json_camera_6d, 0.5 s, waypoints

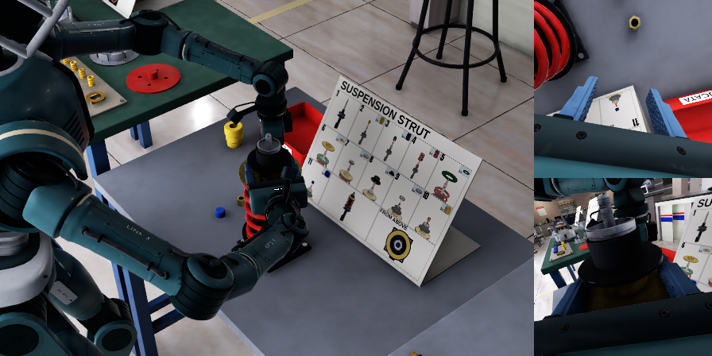R 6 -25 1713, -16 -62 77, 99 -14 10, 80. L 13 -48 1889, 3 77 63, -7 -63 77, 64. Base. Camera 2022, -4 -78 -63
{"right": {"position": [0.006, -0.025, 1.713], "rotation": [-0.046, -0.775, -0.630, 0.986, -0.137, 0.096], "gripper": 0.080}, "left": {"position": [0.013, -0.048, 1.889], "rotation": [-0.997, 0.063, -0.035, -0.067, -0.632, 0.772], "gripper": 0.064}, "base": [0.000, 0.000, 0.000]}

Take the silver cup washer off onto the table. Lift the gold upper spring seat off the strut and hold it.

{"right": {"position": [0.006, -0.025, 1.712], "rotation": [-0.046, -0.775, -0.630, 0.986, -0.137, 0.097], "gripper": 0.080}, "left": {"position": [0.072, -0.137, 1.771], "rotation": [-0.903, -0.252, 0.348, 0.429, -0.580, 0.693], "gripper": 0.064}, "base": [0.000, 0.000, 0.000]}
